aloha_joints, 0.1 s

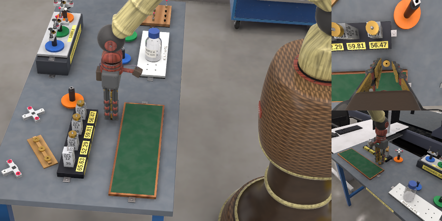R joints -3 39 31 72 1 37 5, 686 42 37, 1 1 -100, -3 -100 -1, 33. Torso joints 212. Camera 528 1379 1231, -1 -75 -66, -100 -3 4
[-0.059, 0.679, 0.549, 1.261, 0.013, 0.638, 0.084, 0.25, 0.212]

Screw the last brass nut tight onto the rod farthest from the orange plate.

[-0.060, 0.696, 0.552, 1.252, 0.012, 0.629, 0.085, 0.11, 0.212]
